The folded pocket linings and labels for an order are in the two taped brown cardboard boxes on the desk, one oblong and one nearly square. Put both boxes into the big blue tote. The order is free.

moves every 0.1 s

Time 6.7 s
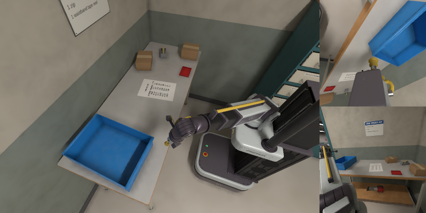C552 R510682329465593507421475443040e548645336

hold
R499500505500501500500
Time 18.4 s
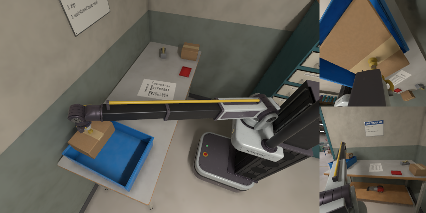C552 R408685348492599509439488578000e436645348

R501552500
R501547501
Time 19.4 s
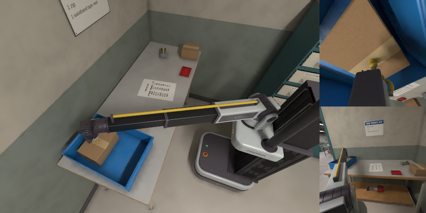C552 R408714348493599509439488578040e436668348

hold
hold
hold
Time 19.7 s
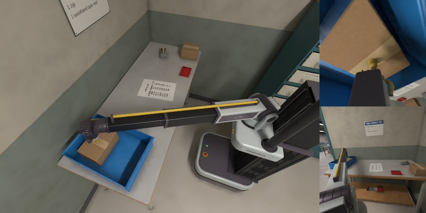C552 R408714348493599509439488578040e436669348

R501493501
R503483504
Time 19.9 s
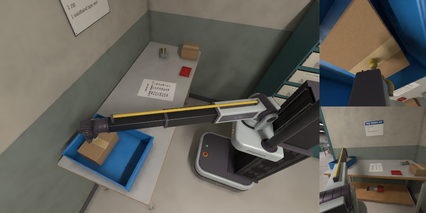C552 R408713348493599509439488578040e436668348

R506469509499500502500
R510458514498501505500
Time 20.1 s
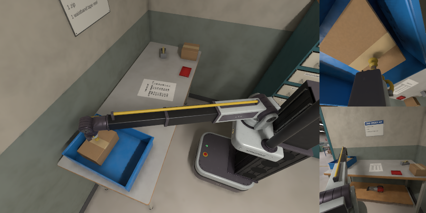C552 R409710349493599509439488578040e437662350

R516457523497502508500
R522464532496503510500
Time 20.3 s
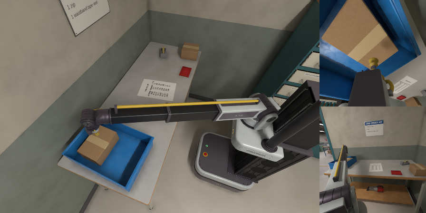C552 R411700352488599508440487579040e443654355

R528473540495503512500
R531481544494504514500
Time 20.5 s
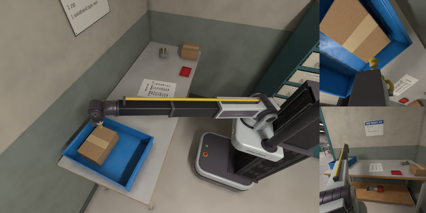C552 R418692362478597504444484581040e453649364

R532489546495504514500
R532494548496505513500
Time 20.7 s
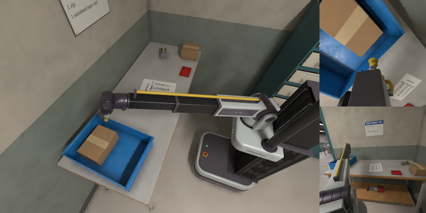C552 R425689372468595501448482584040e465649374

R532497547497505510500
R532499547497505507500
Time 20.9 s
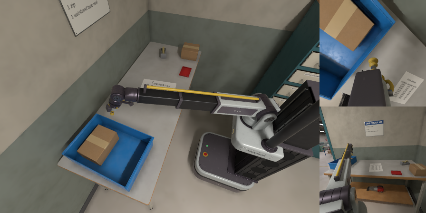C552 R432689382461592500453480586040e475650384

R532500547498506504500
R532501547500506501500
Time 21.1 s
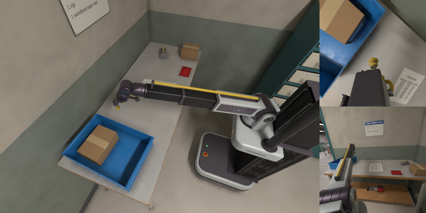C552 R439688392457590500457480588040e483650392

R533501548500506500500
R533500547500507499500
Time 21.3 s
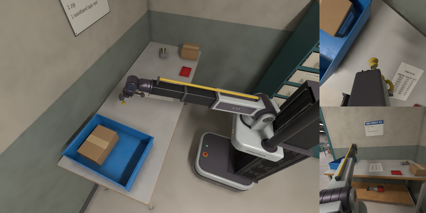C552 R446689403457590502461480590040e491651401

R533499547500507499500
R532500547501507499500
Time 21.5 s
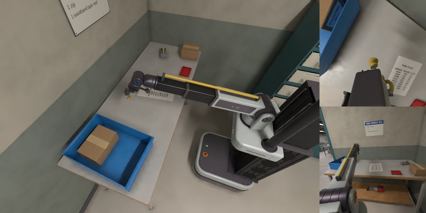C552 R453689413458591504466481592040e497651408

R532500547500507499500
R532500547500508499500
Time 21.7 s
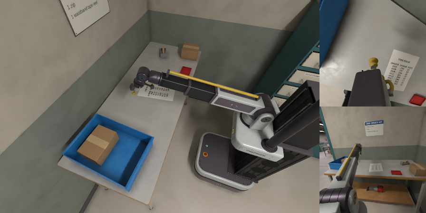C552 R460689423459591506471481594040e503651416

R532500547500508499500
R533500548500508499500
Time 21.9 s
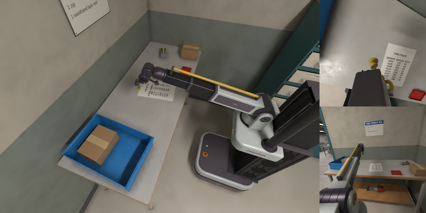C552 R467689433460591508476481595040e510651424

R533500547500508499500
R533500547501508500500
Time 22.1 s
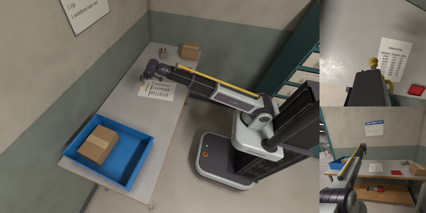C552 R474689443461591510482481597040e516651432

R532500547501508500500
R532500547500508499500
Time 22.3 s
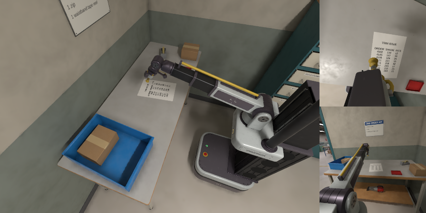C552 R481689453461591513487481597040e522651439

R532500547500509499500
R532500547500509500500
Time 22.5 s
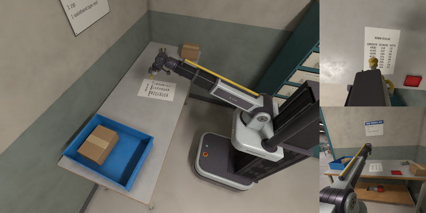C552 R487689463463592515493481598040e528651447

R533499547500509500500
R533499548500509500500
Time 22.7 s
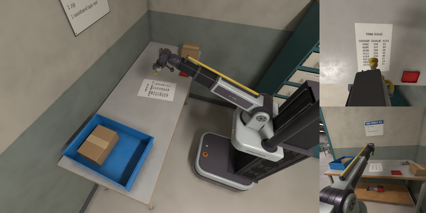C552 R495689473464592517500482598040e534651454

R532500547500509499500
R532500547501509499500
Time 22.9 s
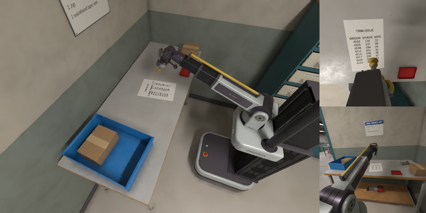C552 R502689484465592519506482598040e539651462

R532500547501509500500
R533500547500509500500
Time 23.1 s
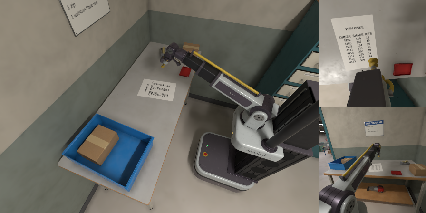C552 R508689493467592522513481597040e544651469

R533500548500510500500
R532500547500510500500
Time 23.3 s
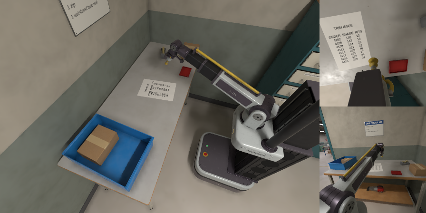C552 R516689504468592524520482596040e550651477

R532500547501509500500
R532500547501509500500
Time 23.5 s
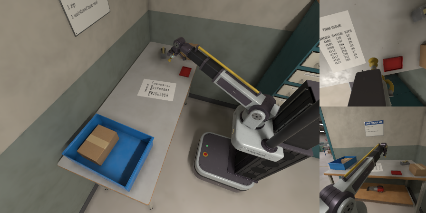C552 R521689511469592526525482595040e555651485

R532500547501509500500
R532500547500509500500
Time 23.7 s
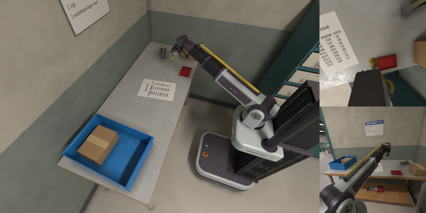C552 R529689524471591529532481593040e560651493

R533500548500509500500
R532500547501508500500
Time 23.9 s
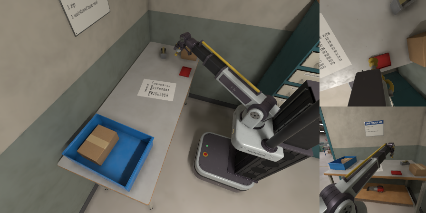C552 R536689534473592530538482591040e565651501

R532500547501508500500
R532501547500508500500
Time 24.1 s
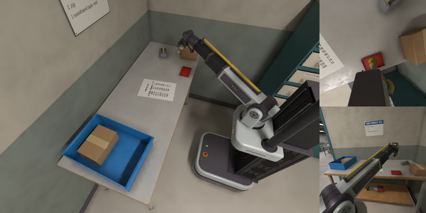C552 R543689544475591532544481588040e570651510

R533502547500508500500
R533503547501508499500
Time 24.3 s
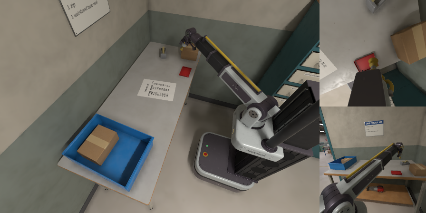C552 R550689555476591533549481585040e575651518

R532503546501508499500
R532504547501508500500
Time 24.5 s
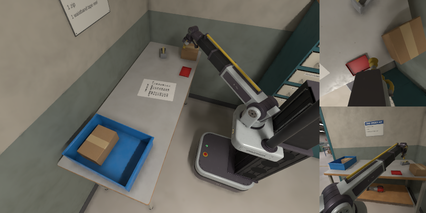C552 R556690562479591535552481583040e580652527

R532506547501508501500
R532508546501507500500
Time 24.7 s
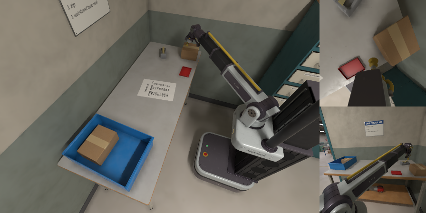C552 R564691575480591537558481579040e585653535

R530511544501506500500
R527513539501506500500
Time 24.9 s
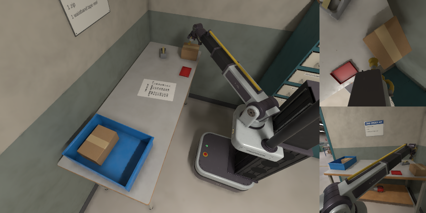C552 R571693584482591538562480576040e590655543

R520511529
R513509518501503500500
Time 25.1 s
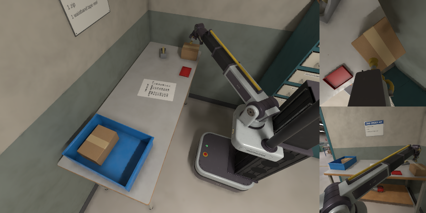C552 R576696591483591539564480574040e593657549

R506505509
hold
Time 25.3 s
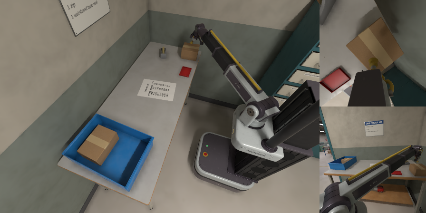C552 R577697593484590540565480573040e594658551

hold
R500500499
hold
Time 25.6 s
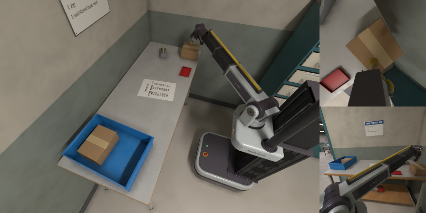C552 R577697593484590540565480573040e594658551

hold
R501502503498500499500
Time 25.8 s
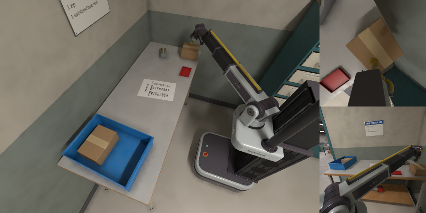C552 R577697593484590540565480573040e594658551

R502506505495500498500
R504512509491501497500
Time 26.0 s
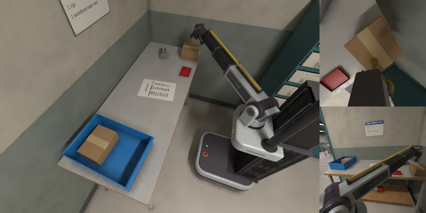C552 R578699594486592535565482574040e594659553

R505517512489501496500
R504520513487501495500
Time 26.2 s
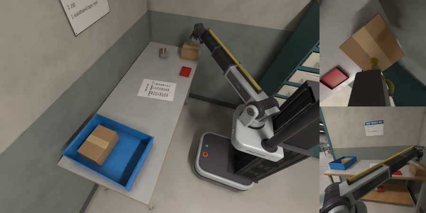C552 R579703597489596527565486574040e593660559

R503522510486501494460
R501520506489501495500
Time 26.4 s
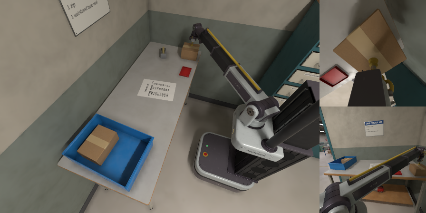C552 R579708599493598518565491575040e592663566

R500516503493500497500
R500512501
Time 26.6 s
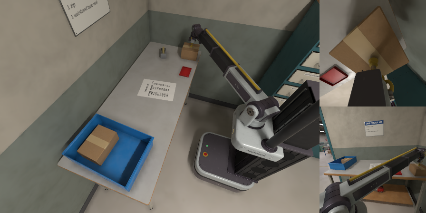C552 R579711600495599514565493576000e591666570

R500510502
R499506501
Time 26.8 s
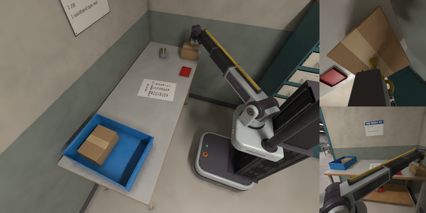C552 R579712600495599513565493576000e591667570

hold
R500502500500500500500
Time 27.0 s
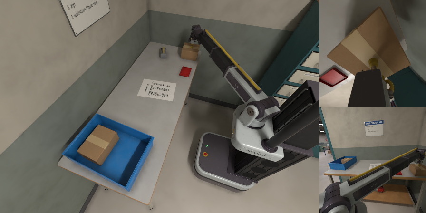C552 R579713600495599513565493576000e591668571

hold
R500501500
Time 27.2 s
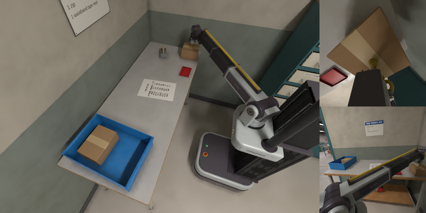C552 R579713600495599512565494576000e591668571

R500496499
R499489499
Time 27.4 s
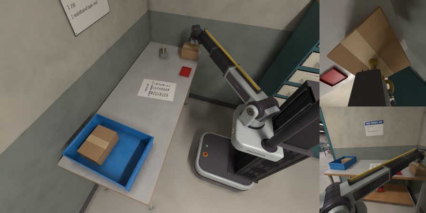C552 R579712600495599513565494576000e591667571

R499476498
R499465498
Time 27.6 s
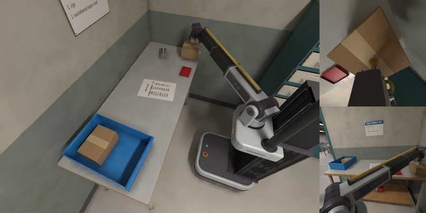C552 R579708600495599513565493576000e590664570

R499455497502500501500
R498449497505501502500
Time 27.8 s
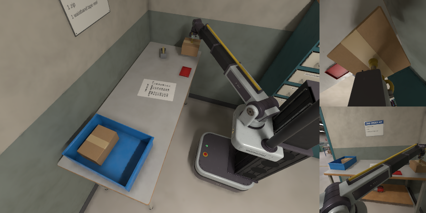C552 R579697599494599515565492575000e590656570

R498446494507502503500
R496448491508503504500
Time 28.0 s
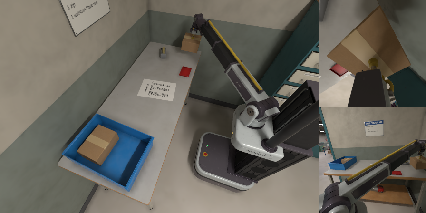C552 R578685598492598520567490574000e591646567

R492453483508503505500
R488459474508502505500
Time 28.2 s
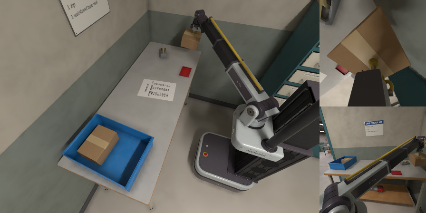C552 R576676594489596526569488571000e591638561

R485470468508501505500
R484479466507500504500
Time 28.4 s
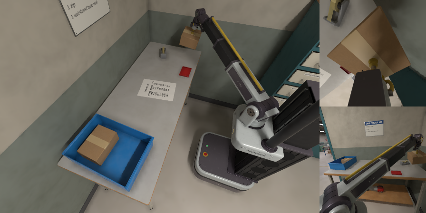C552 R573670587486594532570487570000e589633552

R487487473504500503500
R492493482502500502500
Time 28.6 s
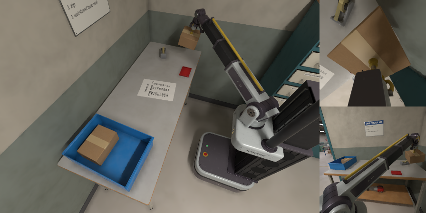C552 R570668581485593534570486570000e588631545

R496497492501500502500
R499498497501500501500
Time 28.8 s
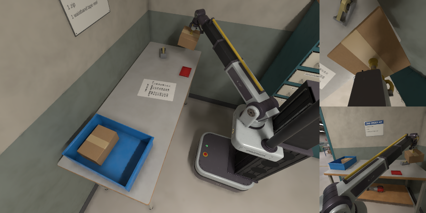C552 R569668580484593534570487570000e588631542

hold
R500499500
